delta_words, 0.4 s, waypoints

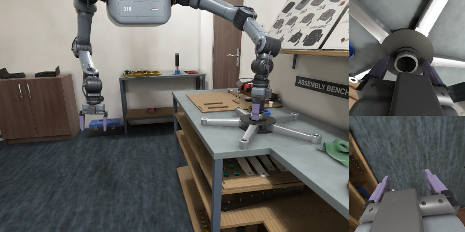R -404 373 1022, -10 99 -7, -99 -10 -11, 94. L 359 301 939, 0 100 0, -53 0 -85, 89. Base. Camera 363, -1 30 95, 100 3 0

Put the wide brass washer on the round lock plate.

R away 1 tipaway 0 L left 20 up 50 away 30 tipaway 0 B499500500
